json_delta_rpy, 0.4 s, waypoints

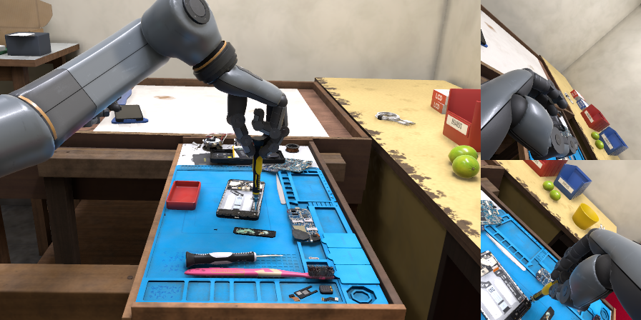R 746 -163 126, 7 0 -100, 98 -21 7, 4, tips 17 35 123, 24 56 125, 6 53 124, -14 43 56. L 548 23 160, 89 -45 -2, -45 -89 -5, 43, tips 17 -17 124, 26 -76 125, 6 -76 125, -13 -40 67. Camera 451 -746 353, 39 85 -36, 91 -40 3

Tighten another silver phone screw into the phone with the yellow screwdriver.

{"right": {"position": {"x": 0.9, "y": 2.7, "z": -2.2}, "rotation": {"roll": -0.4, "pitch": -0.1, "yaw": -45.4}, "grip": 0.00, "thumb": {"thumb_x": 1.3, "thumb_y": 11.3, "thumb_z": -3.9}, "index": {"index_x": 0.1, "index_y": -7.2, "index_z": -2.9}, "middle": {"middle_x": 0.0, "middle_y": -4.1, "middle_z": -1.9}, "ring": {"ring_x": 0.1, "ring_y": 0.0, "ring_z": -0.1}}, "left": {"position": {"x": 0.5, "y": 0.3, "z": -0.3}, "thumb": {"thumb_x": 0.1, "thumb_y": -0.1, "thumb_z": 0.0}, "index": {"index_x": -0.1, "index_y": -0.1, "index_z": 0.0}, "middle": {"middle_x": 0.0, "middle_y": -0.2, "middle_z": 0.1}, "ring": {"ring_x": -0.1, "ring_y": -0.1, "ring_z": -0.4}}}
